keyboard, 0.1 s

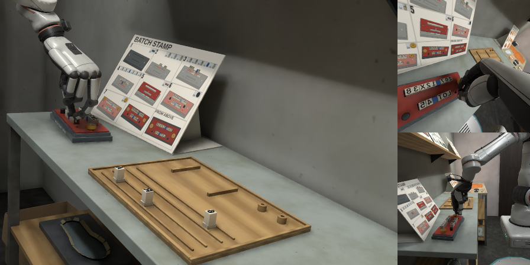R -291 314 1180, -5 100 2, 94 6 -34, 3, tips 21 54 176, 34 79 178, 9 77 178, -14 61 80, -31 59 72. Base. Camera 388, 3 27 96, 99 -12 0

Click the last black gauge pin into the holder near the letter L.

> x3
